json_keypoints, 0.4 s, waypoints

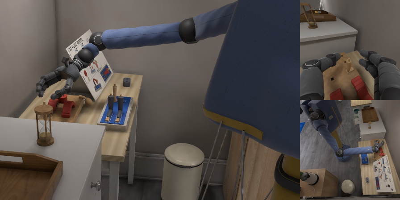R 890 117 163, -6 92 -39, 100 7 0, 55, tips 0 -39 177, 15 38 179, -15 38 179. Base. Camera -240 1053 801, 50 -76 -41, -82 -57 6
{"arm": {"points": [897.1, 6.9, 210.1, 852.6, 114.8, 163.3, 927.2, 119.7, 163.4], "thumb": [0.0, -39.1, 177.0], "index": [15.2, 38.0, 178.6], "middle": [-15.2, 38.4, 178.6]}, "base": [0.0, 0.0, 0.000]}

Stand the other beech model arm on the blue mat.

{"arm": {"points": [894.8, 16.8, 175.3, 858.8, 124.9, 128.2, 915.7, 129.1, 128.9], "thumb": [0.0, -29.0, 177.0], "index": [15.2, 28.1, 178.6], "middle": [-15.2, 28.5, 178.6]}, "base": [0.1, 0.3, 0.000]}
